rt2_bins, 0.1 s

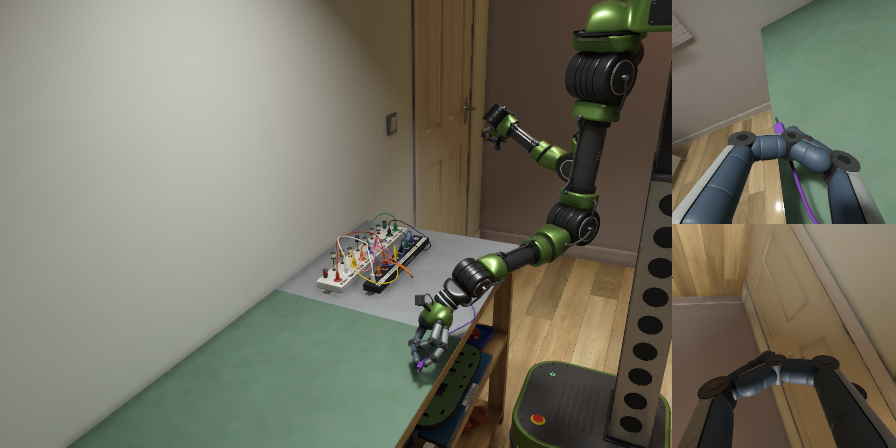R 533 -501 1065, 55 -65 -52, 83 48 28, 0, tips 0 -18 146, 12 -22 97, -12 20 146. L 338 726 861, -1 89 -46, 88 -21 -43, 0, tips 0 9 146, 12 21 97, -12 -11 144. Base. Camera -47 1650 1624, 50 -78 -39, -86 -51 -7

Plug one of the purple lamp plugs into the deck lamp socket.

0 128 128 128 128 128 128 254 128 128 128 128 128 128 128 128 128 131 122 137 134 136 117 255 128 128 128 128 128 128 128 128 128 128 128 128
